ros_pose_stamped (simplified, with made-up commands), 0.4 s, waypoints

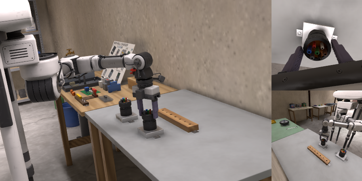R 634 73 945, 1 0 -100, 48 -88 0, 67. Base. Camera 212 -1230 1408, 27 93 -25, 95 -31 -11
pose: {position: {x: 0.6340, y: 0.0731, z: 0.9454}, orientation: {x: 0.969, y: 0.248, z: 0.004, w: 0.000}}
gripper: {position: 0.0671}
base: {forward: 0.0000, left: 0.0000, turn_left: 0.000}

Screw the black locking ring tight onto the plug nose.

pose: {position: {x: 0.6342, y: 0.0727, z: 0.9459}, orientation: {x: 0.767, y: 0.642, z: 0.004, w: -0.001}}
base: {forward: 0.0000, left: 0.0001, turn_left: 0.000}
